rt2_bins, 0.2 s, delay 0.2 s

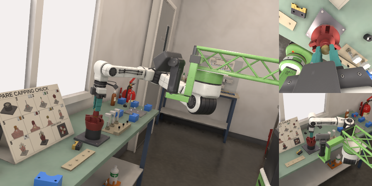R 865 -9 184, 0 0 -100, 74 -67 0, 23. Base. Camera 296 1124 564, 28 -94 -20, -93 -32 17

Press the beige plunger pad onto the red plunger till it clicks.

0 128 128 128 128 128 128 166 128 128 128
